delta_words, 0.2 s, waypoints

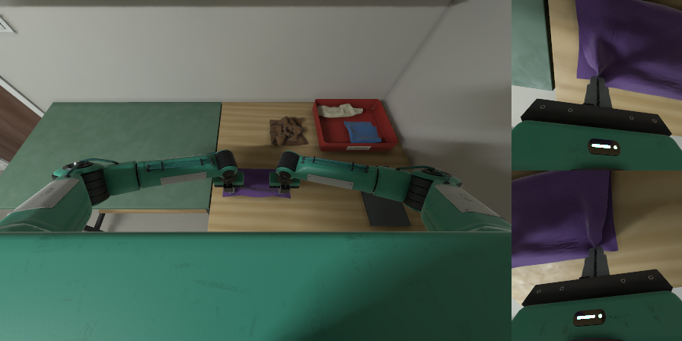R 108 773 346, 0 100 1, 100 0 -1, 2. L -102 773 350, -1 100 0, 100 1 0, 2. Base. Head 0 60. Camera 814, 0 87 50, 100 0 0

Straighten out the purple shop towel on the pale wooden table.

R left 6 down 7 close 2 L right 5 down 7 away 1 close 2 B500500500 E500500
